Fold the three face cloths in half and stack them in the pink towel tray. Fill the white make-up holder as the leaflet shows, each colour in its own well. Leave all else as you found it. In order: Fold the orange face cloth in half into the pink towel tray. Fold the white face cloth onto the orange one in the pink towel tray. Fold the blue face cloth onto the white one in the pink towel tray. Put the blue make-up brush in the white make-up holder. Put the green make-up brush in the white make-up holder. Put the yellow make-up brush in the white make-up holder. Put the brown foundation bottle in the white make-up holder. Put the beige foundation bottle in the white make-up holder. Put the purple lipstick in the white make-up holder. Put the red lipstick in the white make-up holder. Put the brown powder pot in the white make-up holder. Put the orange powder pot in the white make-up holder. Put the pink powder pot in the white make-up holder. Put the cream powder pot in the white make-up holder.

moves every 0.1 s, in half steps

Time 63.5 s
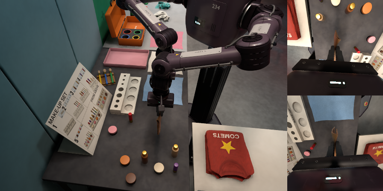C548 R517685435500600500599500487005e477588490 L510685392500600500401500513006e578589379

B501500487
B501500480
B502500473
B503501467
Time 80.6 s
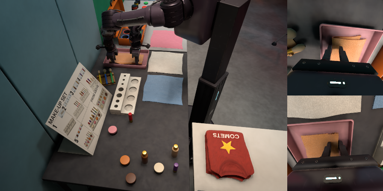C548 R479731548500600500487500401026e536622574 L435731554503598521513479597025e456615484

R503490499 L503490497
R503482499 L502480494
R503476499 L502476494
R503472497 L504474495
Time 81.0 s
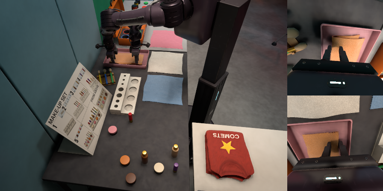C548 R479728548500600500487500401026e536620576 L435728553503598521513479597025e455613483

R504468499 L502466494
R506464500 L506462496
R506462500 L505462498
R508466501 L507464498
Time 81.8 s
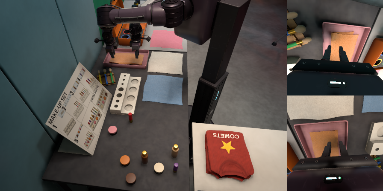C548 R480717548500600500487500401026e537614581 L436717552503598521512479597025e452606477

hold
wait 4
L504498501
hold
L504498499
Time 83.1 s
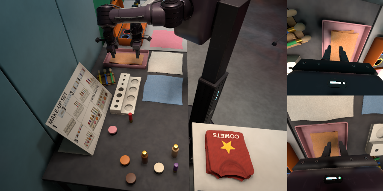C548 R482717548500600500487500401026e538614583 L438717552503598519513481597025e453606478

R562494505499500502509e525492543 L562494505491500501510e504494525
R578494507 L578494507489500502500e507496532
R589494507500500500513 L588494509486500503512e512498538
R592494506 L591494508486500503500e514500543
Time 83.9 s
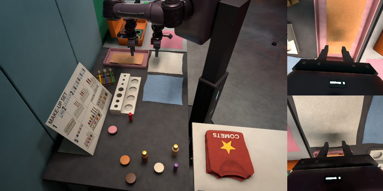C548 R518715550499600500487500401044e555612604 L474715556500600501513499599044e458606495

R591510501500502500506 L590508505498502499506
R590514499500502500500 L591512501500504500500
R589516496 L591514501
R588518498500502500500e540510519 L589518501500502500500
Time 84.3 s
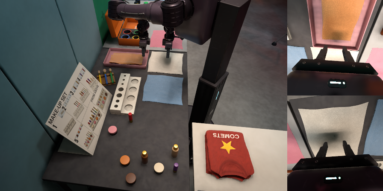C548 R538718550499600500486500401050e565615610 L494718557500600500514500599050e462610502

R584520498e552520521 L583520500500502500500
R565524498e555536514 L564524500
R541528498e538530505 L543526499
R522528497e522522499 L524528498
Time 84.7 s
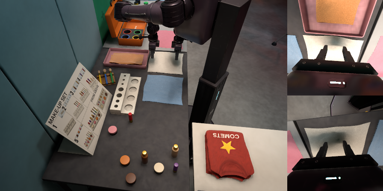C548 R552724550499600500485500401050e575621613 L509723557499600500515500599050e468616508

R511526498e520524497 L512528496
R510520497e522524497 L506520496
R505510498500502500500e517516500 L505510498
R503504499e509508499
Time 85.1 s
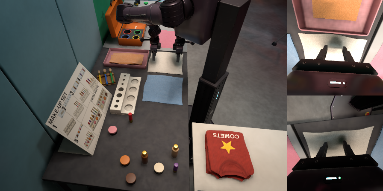C548 R554728550500600500485500401050e580626613 L511728557500600500515500599050e470619510

Re503502499 L501500498
hold
hold
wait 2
R499498497 L499498497
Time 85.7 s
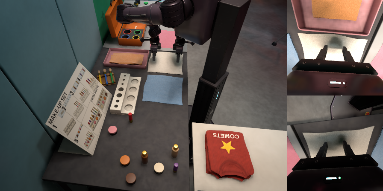C548 R554728550500600500484500401050e580626613 L511728557500600500515500599050e470619510

R498500495 L498498495
hold
hold
R501498498 L501500498
hold
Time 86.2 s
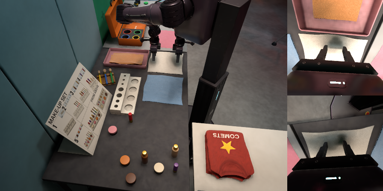C548 R554728550499600500484500401050e580626613 L511728557500600500515500599050e470619509

hold
R501502498 L501500498
R501504498 L501504498
R501506498 L501508498
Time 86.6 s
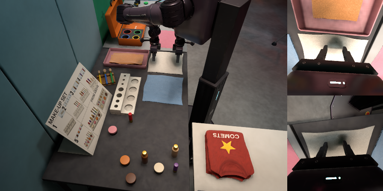C548 R554729550500600500484500401050e580626613 L511729557500600500515500599050e470619509

R501510498 L500510500500502500500
R501512496 L500512500
R501512496 L503514499
R501514498501500498500 L503514499
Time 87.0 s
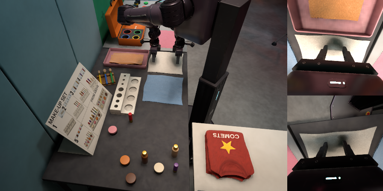C548 R554732550500600500484500401050e580628612 L511732557500600500516500599050e471621510

R499512497 L501514498
R499510497 L501512498
R501508498 L501508498
R501504496 L501504498
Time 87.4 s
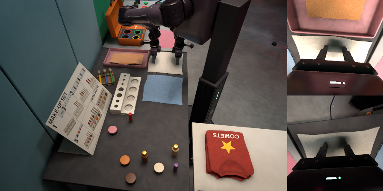C548 R554734550500600500484500401050e579629611 L511735557500600500516500599050e472623510

R501502496
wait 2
R501500498 L501502498
R501500498500502500494 L501502498501502498494
L501502498
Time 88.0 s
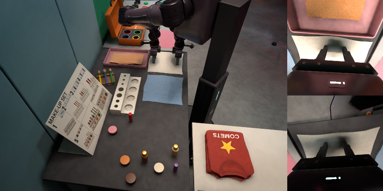C548 R554735550500600500484500401050e579629611 L511735557500600500517500599050e472623510

L501502498500500500500
hold
hold
hold
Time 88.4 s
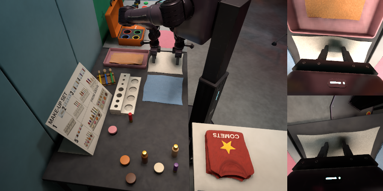C548 R554735550500600500484500401044e580630611 L511735557500600500517500599044e472623510

R501500498500500500495 L501502498500500500495
hold
hold
R501500498500500500495 L501502496500500500495
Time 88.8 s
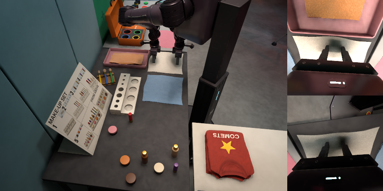C548 R554735550500600500484500401040e580630611 L511735557500600500517500599040e472623510

hold
hold
R501500498502500501494 L501502496500500500494
hold
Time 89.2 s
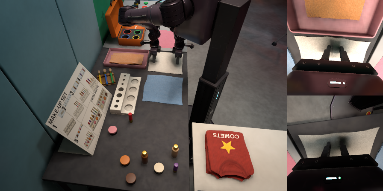C548 R554735550500600500484500401029e580630611 L511735557500600500517500599030e472623510

hold
R501500498500500500495 L499502496500500500494
hold
hold
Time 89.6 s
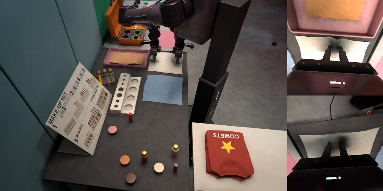C548 R554735550500600500484500401024e580630611 L511735557500600500517500599024e472623510

R501500498500500500495 L501502498500500500495
hold
hold
R501500498500500500495 L499502496500500500494
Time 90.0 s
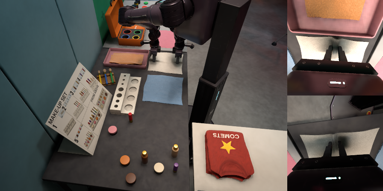C548 R554735550500600500484500401020e580630611 L511735557500600500517500599020e472623510

hold
hold
R501500498500500500495 L499502497500500500495
hold
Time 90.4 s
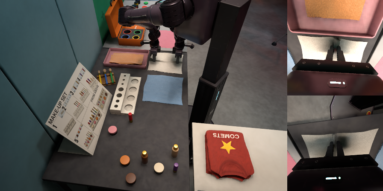C548 R554735550500600500484500401010e580630611 L511735557500600500517500599011e472623510

hold
R501500498500500500497 L499502496500500500496
L499502496500500500496
hold
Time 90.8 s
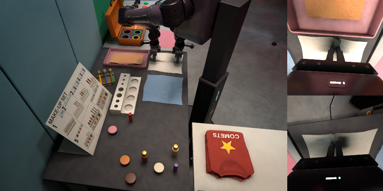C548 R554735550500600500484500401005e580630611 L511735557501600500517500599010e472623510

L501502498499500502495
L501502498499500502495
hold
hold
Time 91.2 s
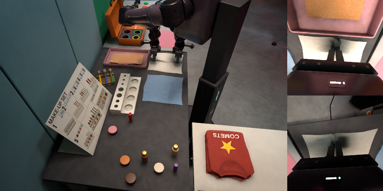C548 R554735550500600500484500401005e580630611 L511735557500600500516500599006e472623510

L499502496
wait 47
R501496498 L499498496
R501490498 L499492496
R501480498 L501482498e497484503
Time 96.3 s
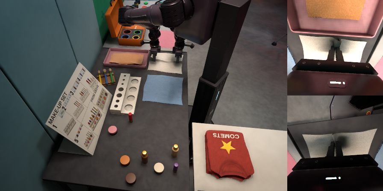C548 R554734550500600500484500401005e580629611 L511734557500600500517500599005e472623510

R501470498 L500470500
R501462498 L499460497
R501454498 L499454496
R499450497e489474507 L501448498
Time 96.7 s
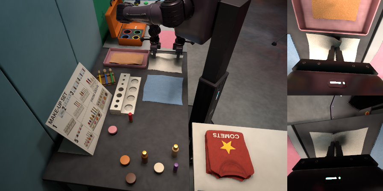C548 R554726550500600500484500401005e580626613 L511726557500600500516500599005e470617510

R501448498 L501448498
R501448496 L499448497
R499448496 L501446498
R499448497 L501446498
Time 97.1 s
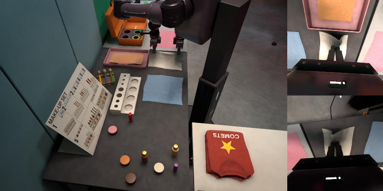C548 R554714550500600500484500401005e578620615 L511714557500600500517500599005e467611508

R498448499e488466504 L496448499
R496448501e480452503 L494448500
R491448501e475440504 L491450501
R487450502e478438503 L488450504
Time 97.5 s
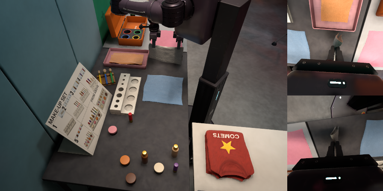C548 R553702550500600500484500401005e574610616 L510703558500600500517500599005e465605507

R484452503e483438500 L483450505e492464493
R478454507e493444502 L478454507e491454495
R471460511e494448498 L471460509e492452493
R457474514501498498500e489452494 L457472514503500499500e490466486
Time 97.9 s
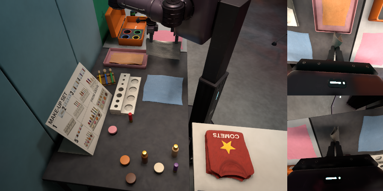C548 R548692552500600500483500401005e571597615 L504693560500600500517500599005e463596506

R443486517e488468493 L442486519504498499500e485482477
R434494518e489484494 L434494518504498499500e485490477
R433498520 L432498518504500499500
R435498521500498500500 L436498519504500499500
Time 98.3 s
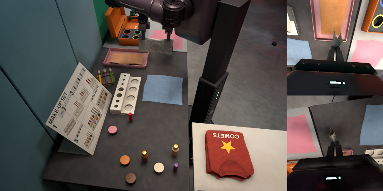C548 R534691557501600500484500401005e568592614 L490691564501600503516497599005e461593501

R437498522 L437498520504498499500
R437500522 L437500520504498499500
R437500522 L436500519506498500500
R437500522e474492484 L436500519
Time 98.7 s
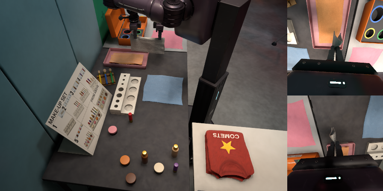C548 R519691562501600500485500401005e564592611 L476691569501600507515493599005e459593498

R437500520500498500500e474494484 L437498520504500501500
R437498522e474500484 L437498520504500499500
R437498522e471502481 L437498520504498499490
R437498522e468502478 L436498519506498502500e507514509
